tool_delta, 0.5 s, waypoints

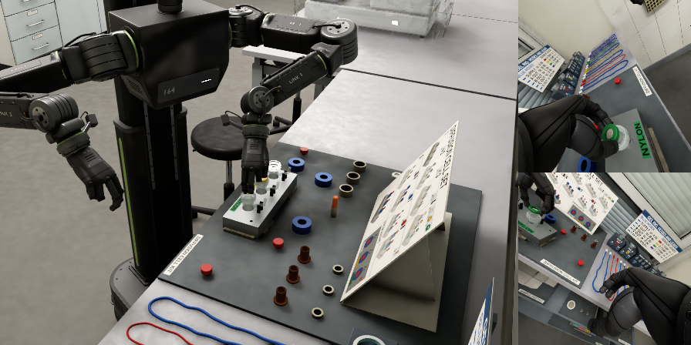R -301 623 857, 0 100 0, 82 0 -57, 42, tips 13 12 105, 20 66 105, 5 67 105, -8 33 55, -18 33 50. L -7 692 1020, 0 100 0, 4 0 100, 23, tips 13 -20 104, 20 -57 105, 5 -56 105, -8 -35 47, -18 -35 43. Base. Camera 1602, 1 54 84, 100 -3 0

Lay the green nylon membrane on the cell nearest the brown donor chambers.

R500500500500500500501t500501500i500500500m500500500r500500499l500500500 L500500514500500500485t501488497i499507498m500507498r500501501l500500500 B500500500
